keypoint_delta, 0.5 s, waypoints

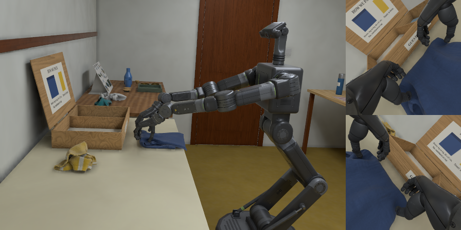R -136 586 1985, -12 99 -6, -88 -13 -46, 45, tips 15 17 124, 21 77 126, 4 77 125, -13 77 122, -28 79 109. L -125 586 1809, -13 99 5, 93 14 -34, 46, tips 15 -16 124, 21 -77 125, 4 -77 125, -13 -77 122, -28 -79 109. Base. Camera 1447, 1 24 97, 100 -5 0

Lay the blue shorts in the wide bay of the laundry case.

R497499500497500499505501503t500500500i500500500m500500500r500500500l500500500 L497499500495500502504501499t500499500i500500500m500500500r500500499l501500500 B500500500
